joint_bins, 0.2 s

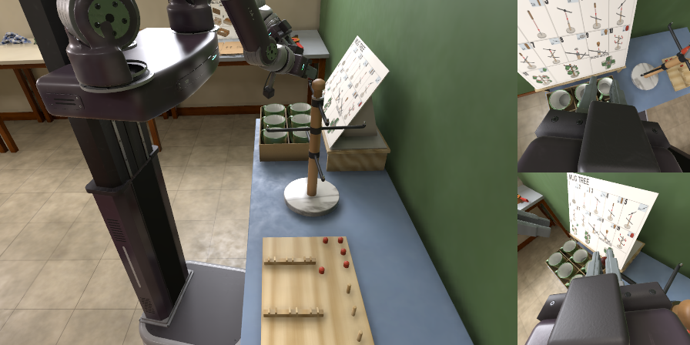R joints -51 10 86 58 -12 -37 5, 371 236 365, 46 75 -47, 86 -52 0, 12. L joints 71 33 27 115 -91 -45 7, 308 433 351, 68 -18 -71, -25 -97 1, 26. Torso joints 932. Base. Camera 446 -699 686, -20 79 -58, 97 22 -4

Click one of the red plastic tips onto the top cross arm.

128 129 128 127 128 128 128 0 128 128 128 128 128 128 128 71 128 128 128 128
